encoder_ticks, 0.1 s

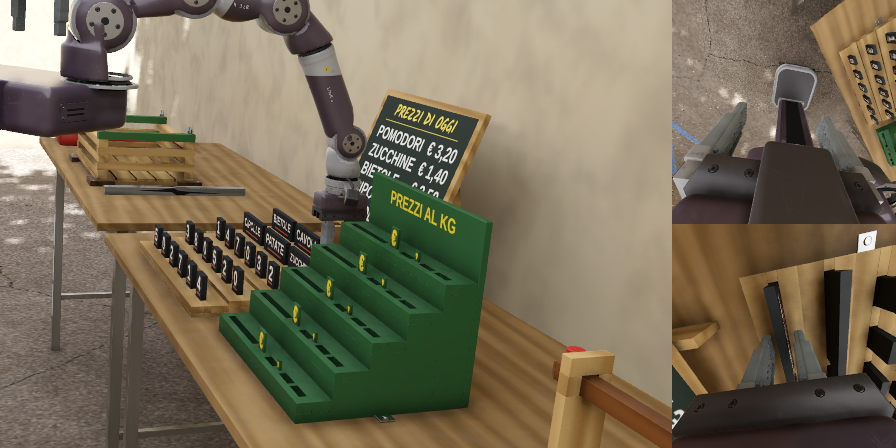R joints 50 67 17 71 0 25 -95, 355 -538 87, 0 0 -100, -70 71 0, 28. L joints -9 -2 0 129 0 53 9, 318 146 454, 0 0 -100, 0 -100 0, 94. Torso joints 871. Base. Camera -1290 -1150 545, 91 34 -22, 37 -92 9
2616,2806,2242,2854,2050,2336,970,28,1944,2028,2042,3519,2048,2651,2152,94,871,0,0,2048

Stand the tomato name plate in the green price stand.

2616,2808,2241,2852,2050,2338,969,0,1944,2028,2042,3519,2048,2651,2152,94,871,0,0,2048
